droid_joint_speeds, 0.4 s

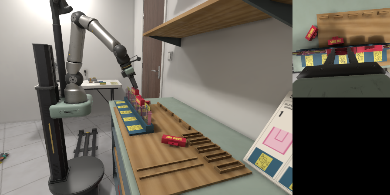R joints 0 6 -40 123 33 39 -66, 425 -230 194, 41 2 -91, 4 -100 0, 39. Torso joints 461. Base. Camera 231 -1135 364, 28 93 -26, 96 -28 3

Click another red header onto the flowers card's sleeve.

[0.06, 0.09, 0.04, 0.06, 0.18, -0.09, -0.19, 0.73, 0.000, 0.000, 0.000, 0.000]
